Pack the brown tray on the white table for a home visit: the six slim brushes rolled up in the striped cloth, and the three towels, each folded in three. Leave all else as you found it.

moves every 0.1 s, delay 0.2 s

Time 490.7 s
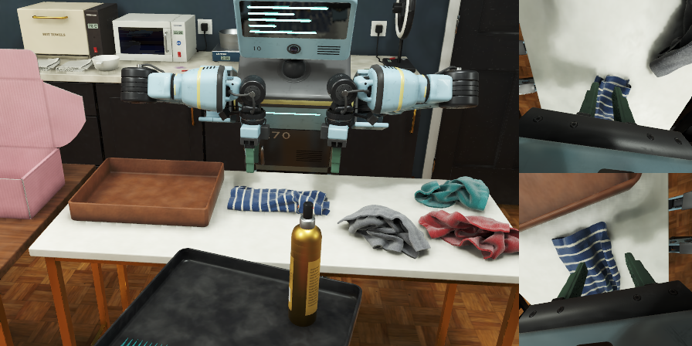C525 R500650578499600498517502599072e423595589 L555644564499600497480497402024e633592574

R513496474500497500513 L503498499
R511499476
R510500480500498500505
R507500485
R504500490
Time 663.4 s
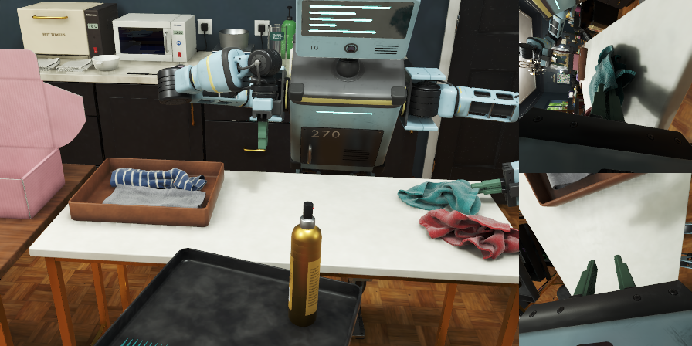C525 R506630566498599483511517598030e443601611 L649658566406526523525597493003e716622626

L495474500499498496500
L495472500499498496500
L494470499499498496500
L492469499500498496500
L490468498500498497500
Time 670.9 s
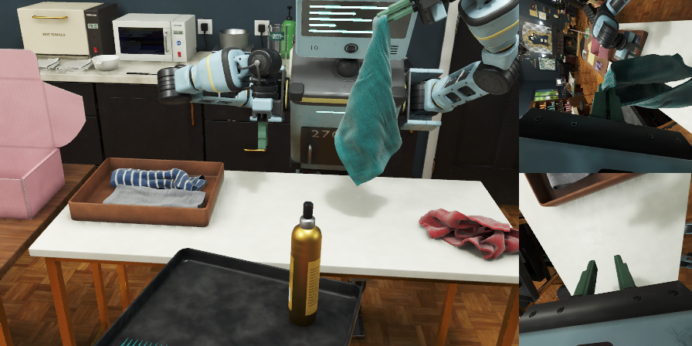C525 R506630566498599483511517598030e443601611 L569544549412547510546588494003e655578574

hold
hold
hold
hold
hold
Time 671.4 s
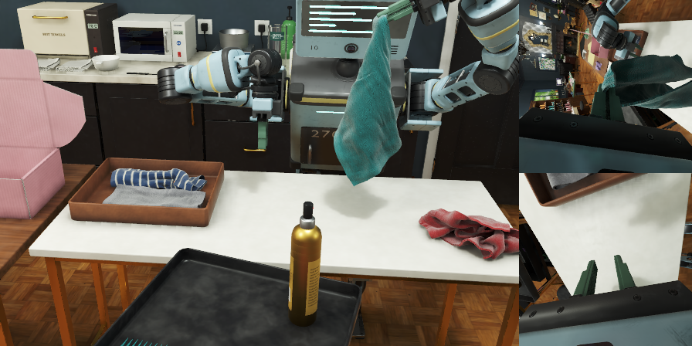C525 R506630566498599483511517598030e443601611 L569544549412547510546588494003e655578574

hold
hold
hold
hold
hold
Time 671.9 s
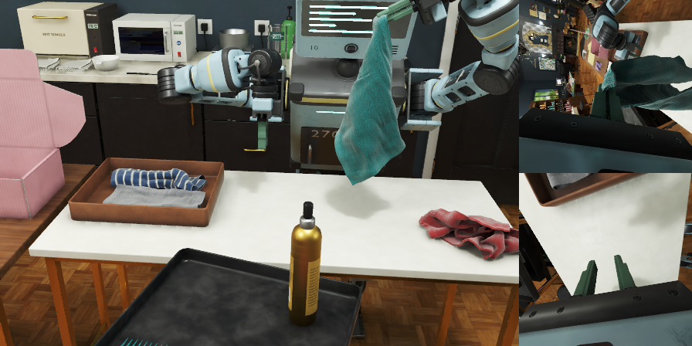C525 R506630566498599483511517598030e443601611 L569544549412547510546588494003e655578574

hold
hold
hold
hold
hold
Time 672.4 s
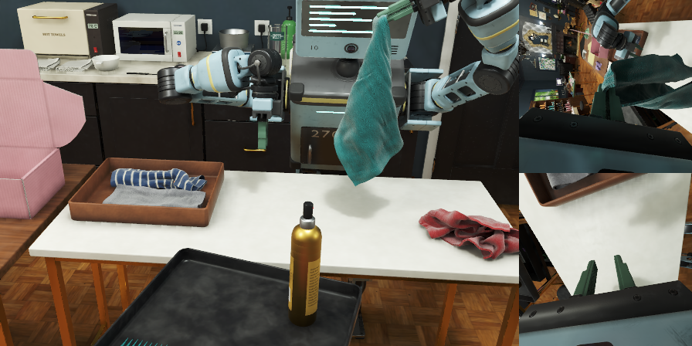C525 R506630566498599483511517598030e443601611 L569544549412547510546588494003e655578574

hold
hold
hold
hold
hold
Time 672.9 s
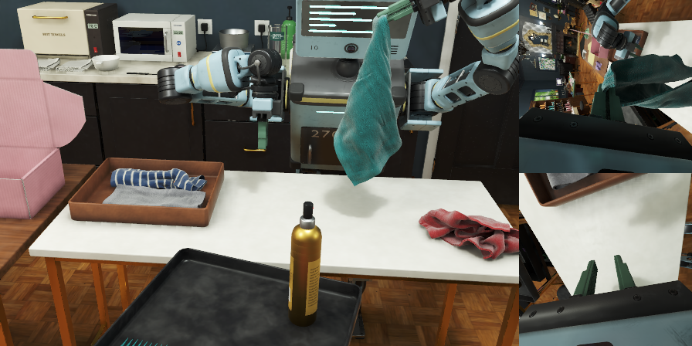C525 R506630566498599483511517598030e443601611 L569544549412547510546588494003e655578574

hold
hold
hold
hold
hold
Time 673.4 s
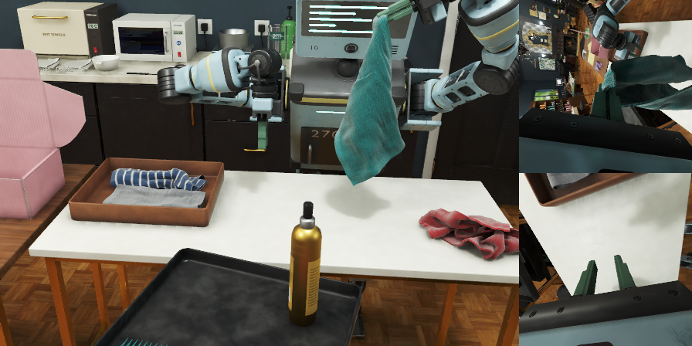C525 R506630566498599483511517598030e443601611 L569544549412547510546588494003e655578574

hold
hold
hold
hold
hold
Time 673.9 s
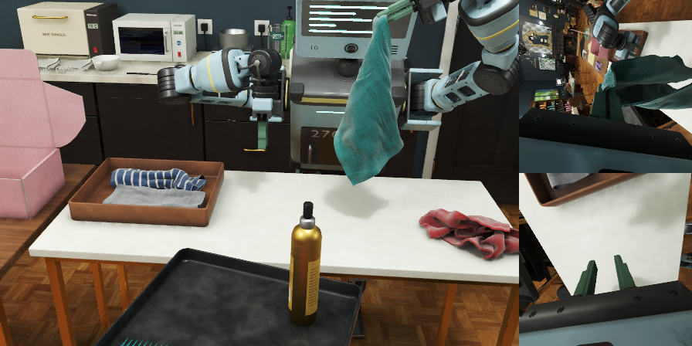C525 R506630566498599483511517598030e443601611 L569544549412547510546588494003e655578574

hold
hold
hold
hold
hold
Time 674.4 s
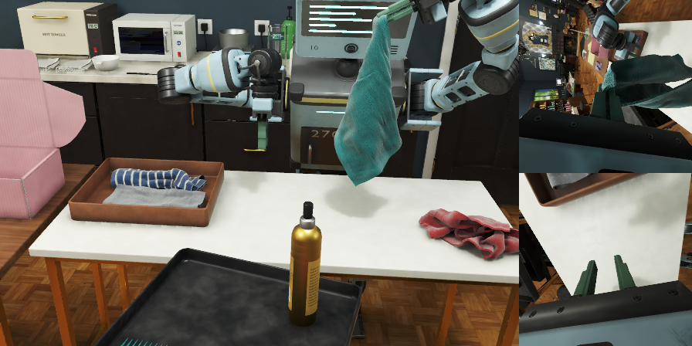C525 R506630566498599483511517598030e443601611 L569544549412547510546588494003e655578574

hold
hold
hold
hold
hold
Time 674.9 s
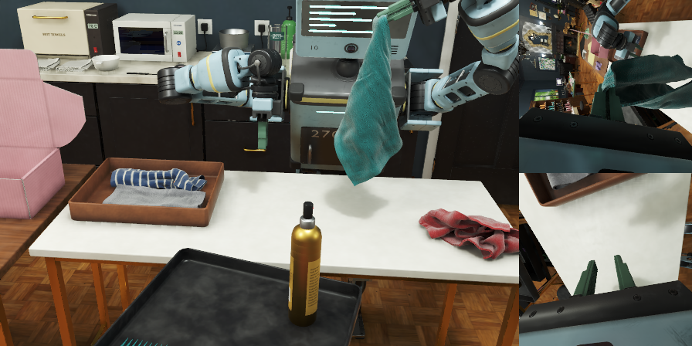C525 R506630566498599483511517598030e443601611 L569544549412547510546588494003e655578574

hold
hold
hold
hold
hold
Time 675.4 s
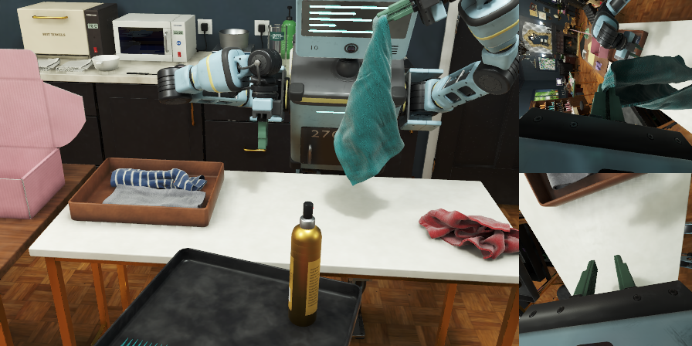C525 R506630566498599483511517598030e443601611 L569544549412547510546588494003e655578574

hold
hold
hold
hold
hold
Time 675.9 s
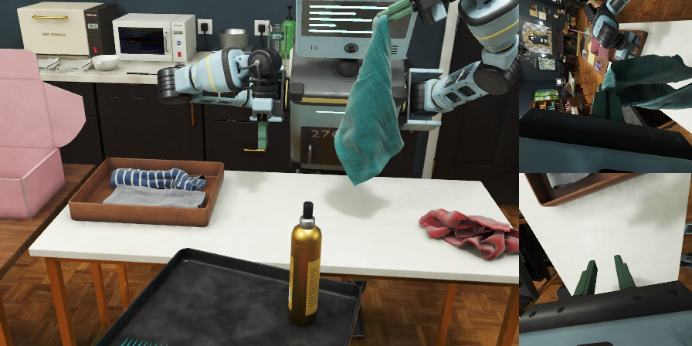C525 R506630566498599483511517598030e443601611 L569544549412547510546588494003e655578574

hold
hold
hold
hold
R502499500499500498500
R504498500499501497500 L500500499
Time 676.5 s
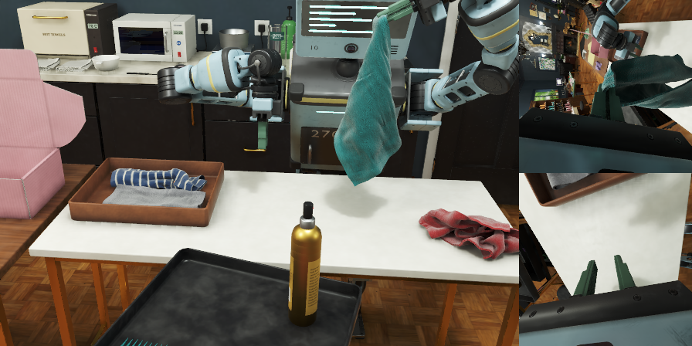C525 R506630566498599483511517598030e443601611 L569544549412547510546588494003e655578574

R507496500499501495500 L500501498
R510495500499501493500 L500501497
R513493501498502491500 L501501496
R516491501497503489503 L501501496
R518490501497503487500 L501502496
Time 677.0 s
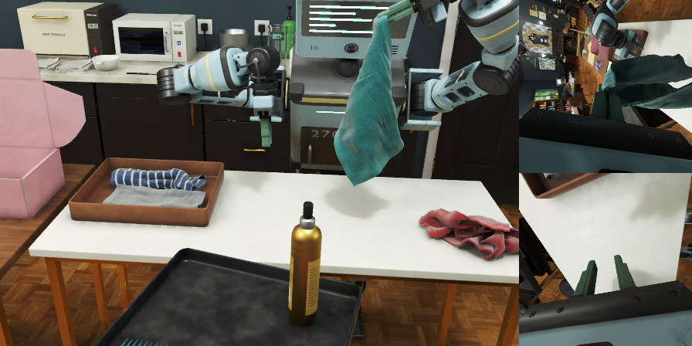C525 R509628566506598481515518597030e443601611 L569544548412547510546588494003e655579574

R520489500497503485500 L500502495
R521488500497503485500 L500503495500500499500
R521487500497503485503 L500503495
R521487501497503485500 L501502495
R520488501497503484500 L501502495
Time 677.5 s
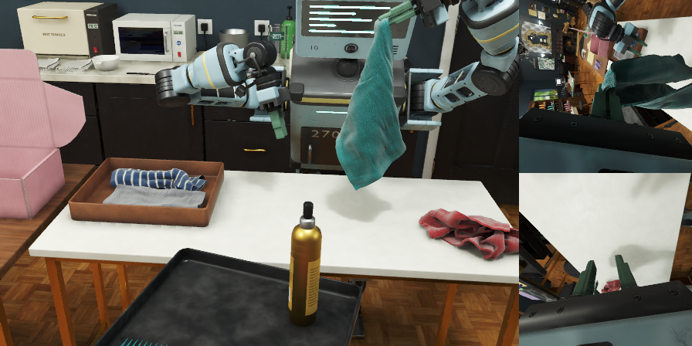C525 R520622566529592474525519595037e441603613 L569546545412547510547588494003e654579573

R520488500497503484500 L500502495
R520487500497503485500e496502505 L500502494
R520486500496503485500 L501502494
R520486501496503485504 L501502495
R520487500497503485500 L500503495
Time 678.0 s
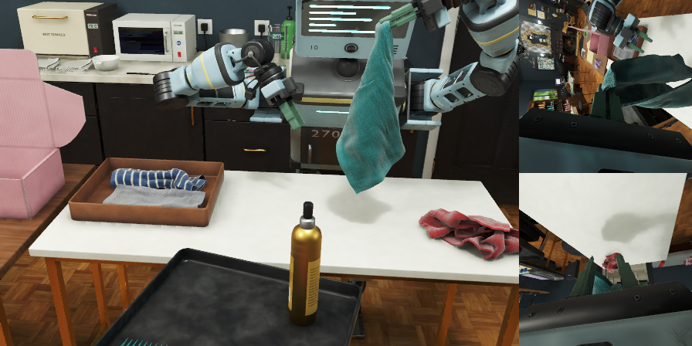C525 R531615566552579467536516592036e440605614 L570546542412547510547588494003e653579573

R520487500497503485500 L500502494
R520486500497503485500 L501502494
R520486501497504485500 L501502495
R519486500496504485500 L501502496
R519486500496503485504 L500502495
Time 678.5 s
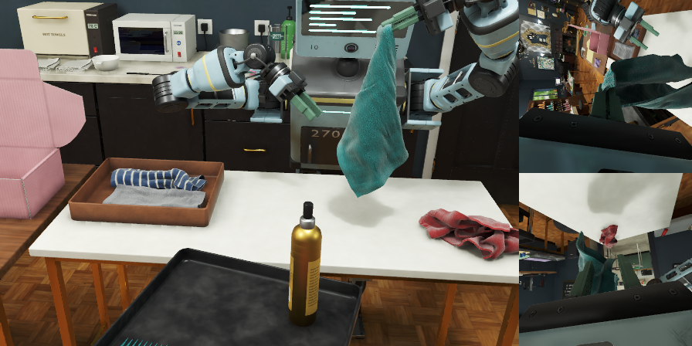C525 R542608566569560458545510589040e439607615 L570548539412547510547588494003e652580572

R517487501497502486500 L500502495
R515488501498502488500e501501498 L500502496
R513491500498502490500e501499498 L501501497
R510492500498502492500 L501501497
R507494501498501494500
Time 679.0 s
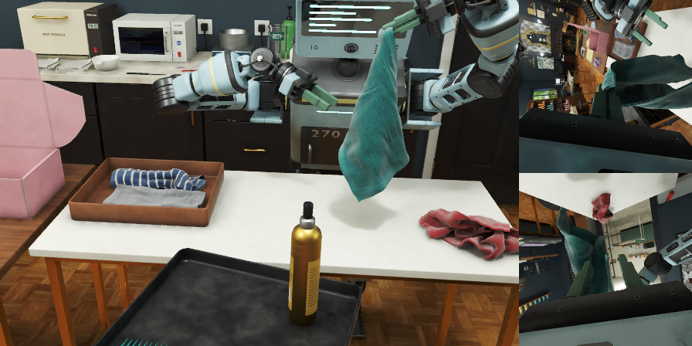C525 R551601566578539451552503585044e439609614 L570549537412547510547588494003e651580572

R504497501499501496500
R502499500 L500500499
R501499500500500499500
L500500500
hold
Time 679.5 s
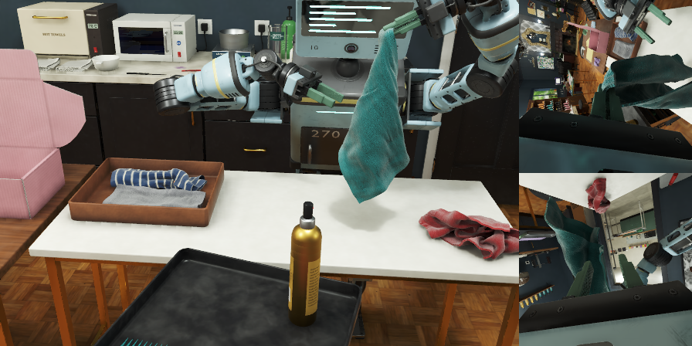C525 R554599566580531449554500584044e440609613 L570549536412547510547588494003e650580572

hold
hold
hold
hold
hold
R501500498
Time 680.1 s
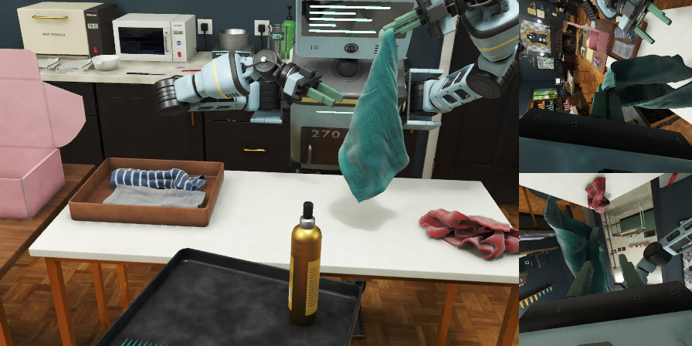C525 R554599566580531449554500584044e440609613 L570549536412547510547588494003e650580572

R503500496
R506499493
R508498491500500500497
R509497490
R510497489
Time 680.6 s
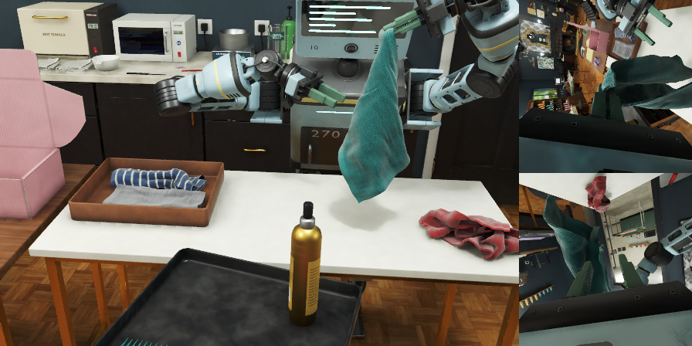C525 R555598565580531449554500584044e441609611 L570549536412547510547588494003e650580572

R510498489
R510498489
R510499490
R510500491
R510502492
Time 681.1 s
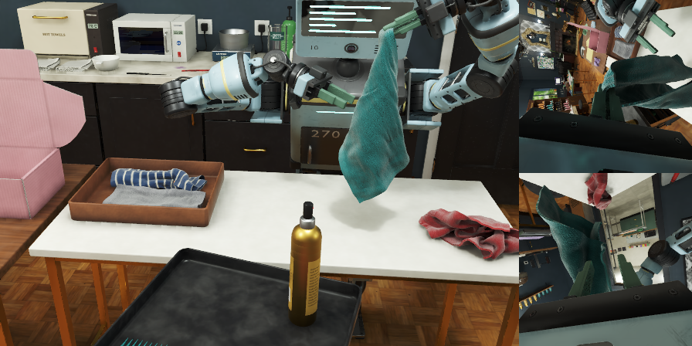C525 R560597559580531449554500584041e446608604 L570549536412547510547588494003e650580572

R510504492
R511504493
R511504493
R510504493
R509504495e507499494
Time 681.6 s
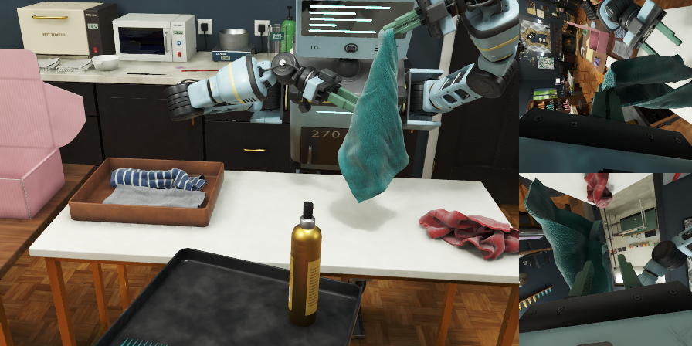C525 R566599554580531449554500584041e452609599 L570549536412547510547588494003e650580572

R507502496e505497496
R505501497
hold
hold
hold
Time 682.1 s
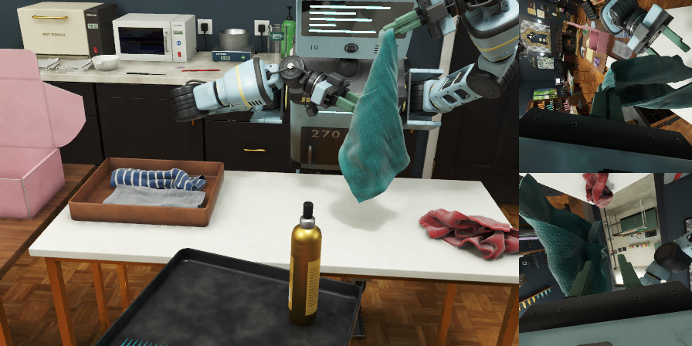C525 R570600552580531449554500584041e455608595 L570549536412547510547588494003e650580572

R501500499500500500494
R502501498
R501501498500500500494
hold
R500500500500500500494
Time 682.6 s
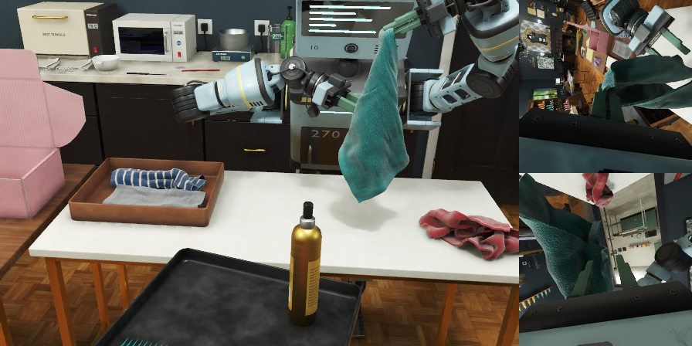C525 R571601551580531449554500584030e456609595 L570549536412547510547588494003e650580572

hold
R500500500500500500494
hold
R500500500500500500496
hold
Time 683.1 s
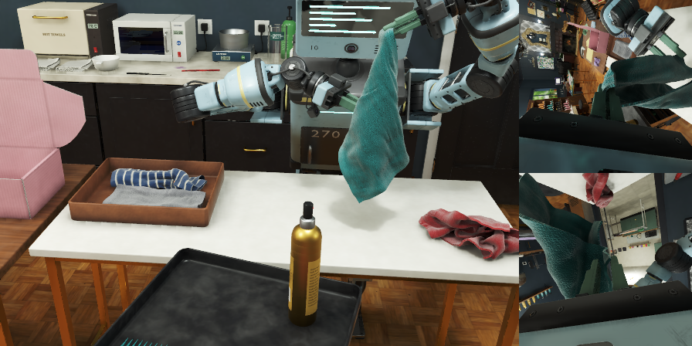C525 R571601551580531449554500584018e456609595 L570549536412547510547588494003e650580572

hold
R500500500500500500495
hold
R500500501500500500497
hold
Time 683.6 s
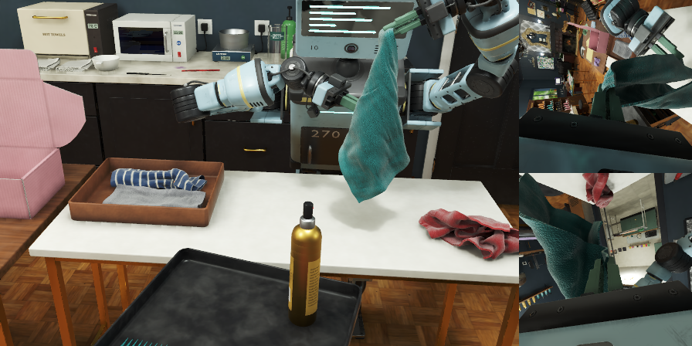C525 R571601551580531449554500584008e456609595 L570549536412547510547588494003e650580572

R500499500500500500497
hold
R500500500
R500500500500500500504
hold
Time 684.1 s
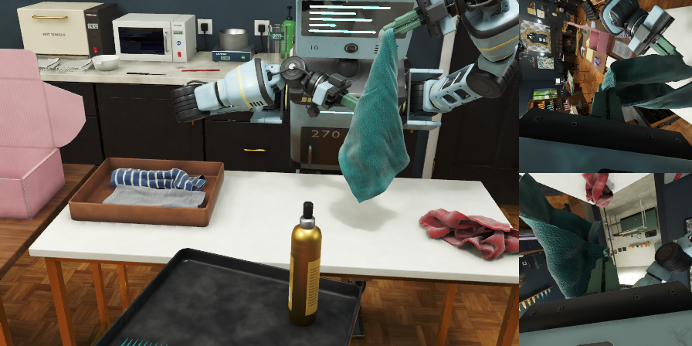C525 R571600551580531449554500584003e456609595 L570549536412547510547588494003e650580572

hold
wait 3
R499500500
R495499499499500502500 L501500499502498500500
R491497498498500505500 L501500498504497500500
R487495497497501506500 L501500497506496500500
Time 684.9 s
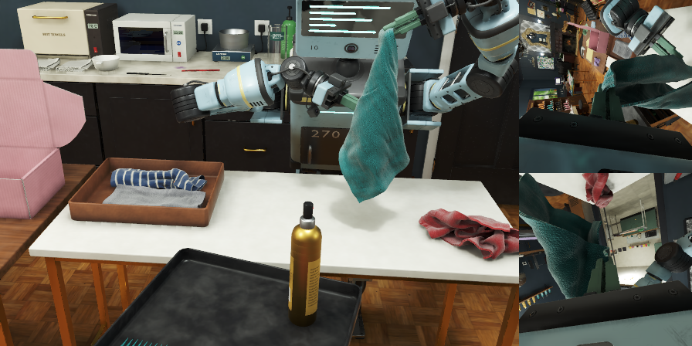C525 R571600551580531449554500584003e456609595 L570549536412547510547588494003e650580572

R486495497497501507500 L501500496506496499500
R485494496497501508500 L502501496506496499500
R484494496497501508500 L502501497507495500500
R483493496496501508500 L502502496508494500500
R482492495496501509500 L501502496509494499500
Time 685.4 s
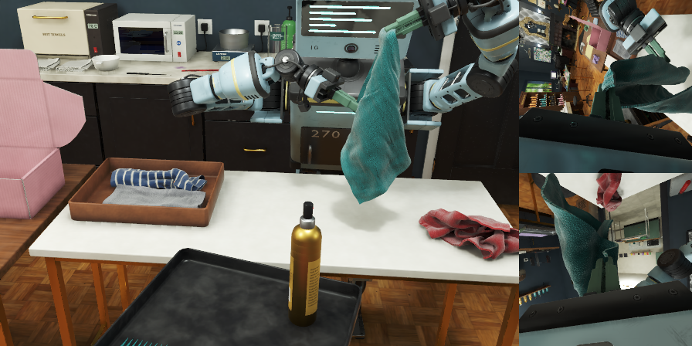C525 R564598549576537447554510584003e453605598 L571549534412547509548588506003e650580572

R481491494496501510500 L500502496509494499500
R481491495496501510500 L500503496509494500500e504499501
R481491494495501510500 L501504496509494500500
R481491494495502511500 L501504496510494500500
R481491494495502511500e498488507 L499505496510493499500
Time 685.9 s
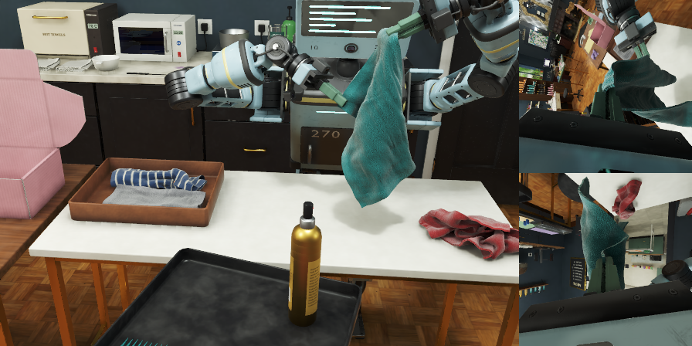C525 R554594547568546443552525582003e451600602 L571551532412547506547585525003e652580572

R481491493495501511500e498487508 L499506495510493499500
R480490493495501511500e499490506 L499506496510493500500
R480491493495502512500e500490505 L499507496510493500500
R481491493495502512500 L499507496510493499500
R481491493495501512500 L498508496511493499500
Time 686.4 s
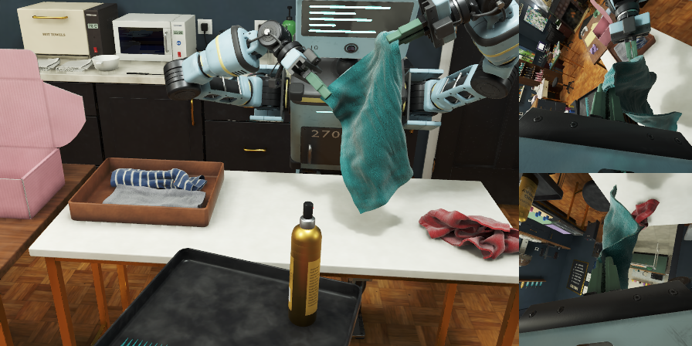C525 R544589543557553437547542578003e449594605 L571553530412547504543578546003e653581572

R481492493495501511500 L497509496511493500500
R482492492495502511500 L497510496510493500500
R482492492495502512500 L498510496510493499500
R483492493495501512500 L498510496510493499500
R483493493496501511500 L497511497510494500500
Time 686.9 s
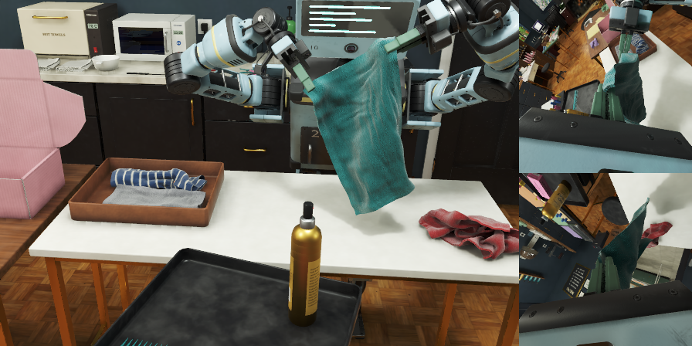C525 R533584540543558431538558572003e450590608 L570558528412547502537566565003e655583571

R483493493496501510500e502501497 L497511497510494500500
R484493493495501510500e501503497 L497511497510493500500
R485494493495501510500 L497512497509494499500
R485493493496502510500 L497512497509494499500e504501501
R486493493496501510500 L497511497508494500500
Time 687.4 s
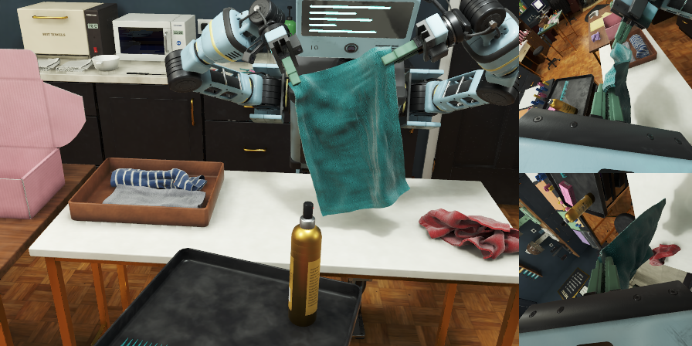C525 R524580536530560425526570566003e450589607 L568564526412548500529552580003e657586571

R488494494496501509500 L497511498508495500500
R489494494496501508500e501500499 L496512498508495499500
R489494494496501508500e502503496 L496510498507495499500
R490495495497501507500e503501496 L497509499506496500500
R492496496497501506500e502500498 L497509499505496500500
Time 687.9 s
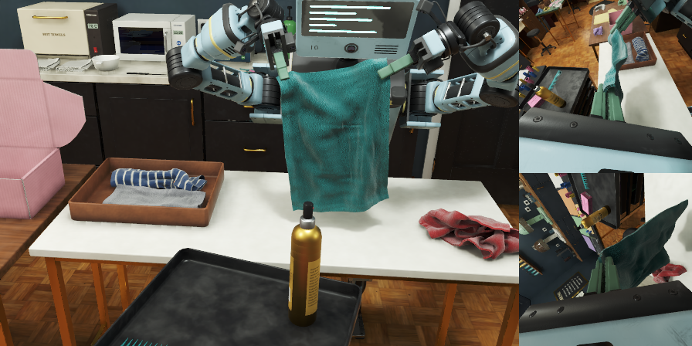C525 R517577532518558421514578561003e451587608 L566570525413550499521538590003e659587570

R494496496497500505500 L497508498505497500500
R496497497498500504500 L498505499503498500500
hold
R501500500500500500500
hold
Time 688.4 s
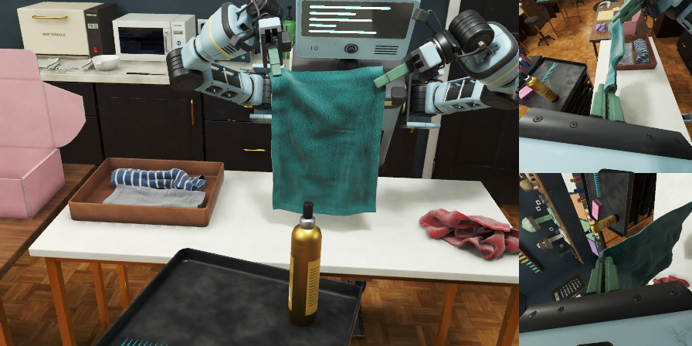C525 R513575530511556418507582557003e452587607 L565574524413550498515530594003e659589570

hold
hold
hold
hold
hold
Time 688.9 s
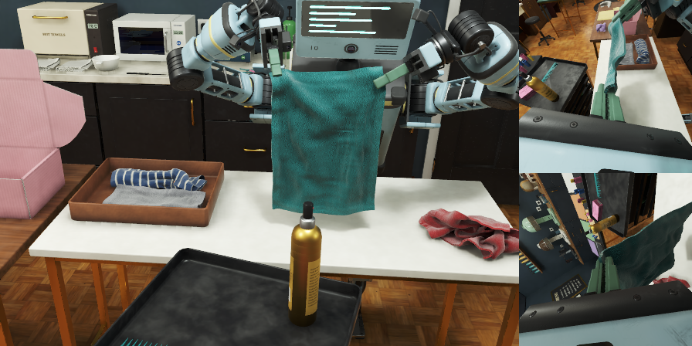C525 R513575530511556418507582557003e452587607 L565575524414550498515530594003e659589570

hold
hold
hold
hold
hold
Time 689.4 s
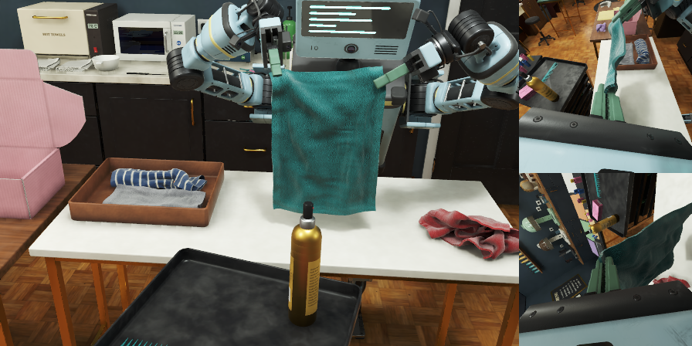C525 R513575530511556418507582557003e452587607 L565574524414550498515530594003e659589570

hold
hold
hold
hold
hold
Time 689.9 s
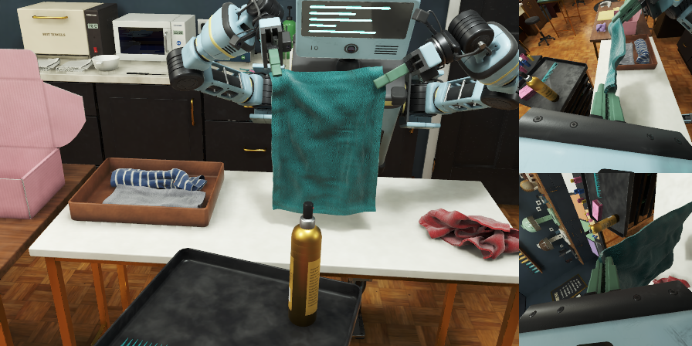C525 R513575530511556418507582557003e452587607 L565574524414550498515530594003e659589570

hold
hold
R499501499 L500501498
R499501496 L500502496
R498502493 L499504494500499500500
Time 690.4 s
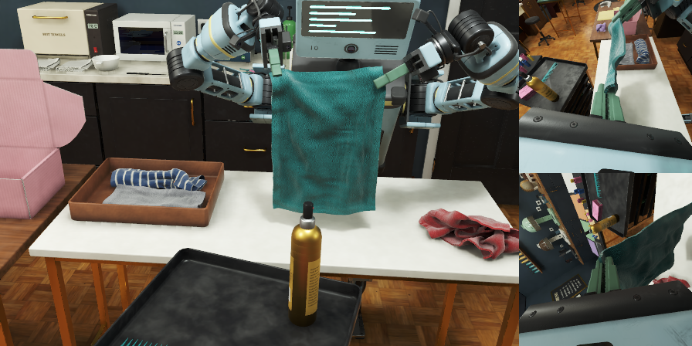C525 R513575530511556418507582557003e452587607 L565574524414550498515530594003e659589570

R498503490 L498506491500498500500
R498505488 L498508488
R497505485 L497508485500498500500
R496506484 L497509483500497500500
R496506484 L497510483500497499500
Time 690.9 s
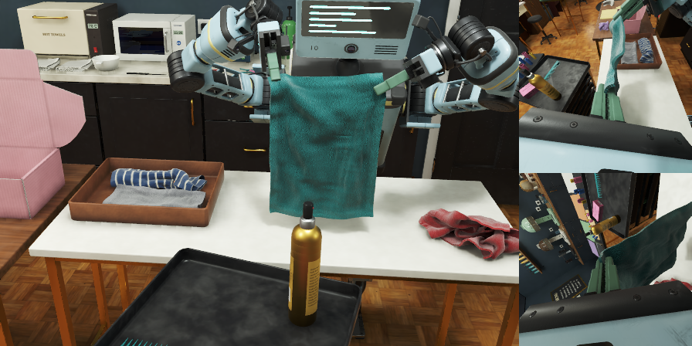C525 R512576525511556418507582557003e452589605 L564577519414550496513530594003e658590569

R497507485 L498511485500498500500
R497508487 L498511488500498500500
R498510491 L499512490
R499511495 L499513494500499500500
R499513499500500500500 L500514499e507505500
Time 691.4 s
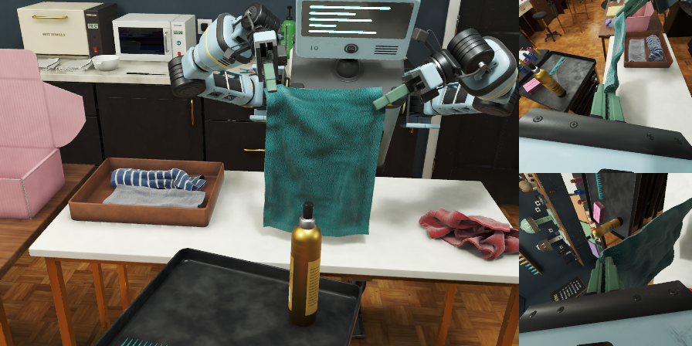C525 R510581517511556418507582557003e453591603 L562583511414550493510530595003e654592567

R500514503501500500500 L501514504
R501514508502500500500 L501514508499501499500
R501515512503500500500e493503506 L501516511499503499500
R501516515504500500500e493501507 L501516514499504499500
R502516517505500500500 L502515517498504498500
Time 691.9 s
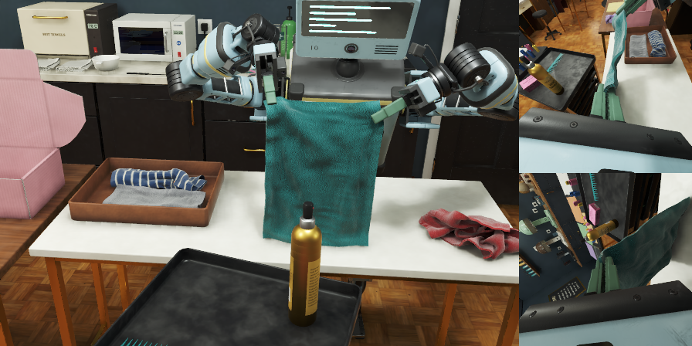C525 R510588519511558419507581559003e451595603 L563591512414551493510531594003e657596567

R502515519506499499500 L502515518497504498500
R502516520506499499500 L502516519498505498500
R502516520507500500500 L502515520498505498500
R502516520507500500500 L502515520497504498500
R503516521507500500500 L502516520497504499500
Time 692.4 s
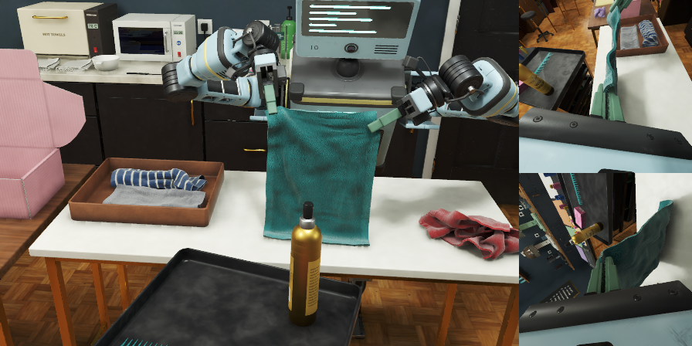C525 R511596529513565425508575566003e447597607 L564599522415553497519534592003e665600568

R502517521508500500500 L502516521498504499500
R503517521509500499500 L502516522498504498500e513503506
R503517522508500499500e496501505 L502516522498504498500
R502517522508500500500e494500507 L503515521497504498500
R502516522508500500500 L503515521497504498500
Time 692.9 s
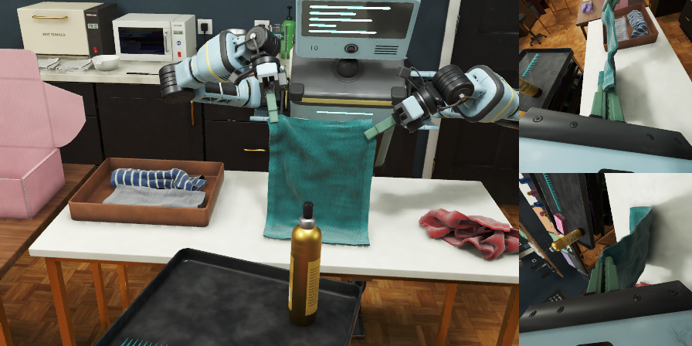C525 R513605540513575435508565576003e445598609 L565608533417556500526538589003e672604570

R503517522508500499500 L502517522498504498500
R502517522508501499500 L502517521498504499500
R502517522509501500500 L502516521497504499500
R503517522509500500500 L502516522497504498500
R503516522508500500500 L502516522497504498500
